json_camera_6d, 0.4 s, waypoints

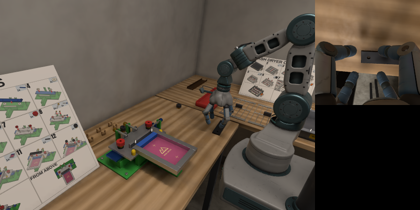R 290 75 971, -5 90 43, 96 -7 26, 66, tips 0 -43 157, 42 0 157, 0 43 158, -42 0 157. Base. Camera 551, 5 -90 -44
{"arm": {"position": [0.290, 0.075, 0.971], "rotation": [-0.270, -0.429, 0.862, 0.962, -0.073, 0.265], "gripper": 0.066, "thumb": [0.000, -0.043, 0.157], "index": [0.042, 0.000, 0.157], "middle": [0.000, 0.043, 0.158], "ring": [-0.042, 0.000, 0.157]}, "base": [0.000, 0.000, 0.000]}

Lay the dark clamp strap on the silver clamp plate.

{"arm": {"position": [0.329, 0.075, 1.015], "rotation": [-0.227, -0.442, 0.868, 0.973, -0.058, 0.225], "gripper": 0.066, "thumb": [0.000, -0.043, 0.157], "index": [0.042, 0.000, 0.157], "middle": [0.000, 0.043, 0.158], "ring": [-0.042, 0.000, 0.157]}, "base": [0.000, 0.000, 0.000]}
